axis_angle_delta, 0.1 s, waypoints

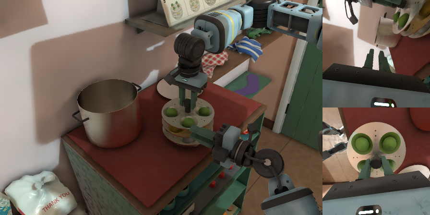R 475 -228 151, 1 0 -100, 96 -28 0, 30. L 413 -59 181, 95 -31 -1, -1 1 -100, 16. Base. Camera 304 495 699, 28 -75 -60, -95 -32 -4

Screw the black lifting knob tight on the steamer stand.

right position: -0.1 -0.1 0.0; rotation: 0.00 0.01 -1.00 47.9; gripper: 0.1
left rotation: 0.04 -0.10 -0.99 0.5
base: -0.1 -0.1 0.0
